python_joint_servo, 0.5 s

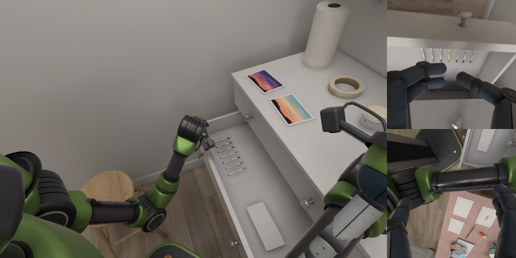R joints 23 78 119 -3 108 2, 255 -288 1066, -23 11 -97, 86 -44 -25, 126, tips 0 -75 146, 12 74 147, -12 74 147. L joints -19 20 119 147 98 54, 591 99 651, 29 -15 -94, 69 71 10, 14, tips 0 15 129, 12 -15 131, -12 -15 131. Torso joints 224. Camera 117 -207 1361, 53 42 -74, 48 -87 -15
right.servo_j([0.405, 1.370, 2.077, -0.052, 1.888, 0.029])
right.gripper.move(0.126)
right.move_thumb(0.000, -0.075, 0.146)
right.move_index(0.012, 0.074, 0.147)
right.move_middle(-0.012, 0.074, 0.147)
left.servo_j([-0.334, 0.342, 2.072, 2.563, 1.716, 0.942])
left.gripper.move(0.014)
left.move_thumb(0.000, 0.015, 0.129)
left.move_index(0.012, -0.015, 0.131)
left.move_middle(-0.012, -0.015, 0.131)
torso.move(0.224)

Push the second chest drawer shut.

right.servo_j([0.404, 1.368, 2.076, -0.053, 1.891, 0.030])
left.servo_j([-0.337, -0.239, 2.352, 2.520, 1.167, 1.344])
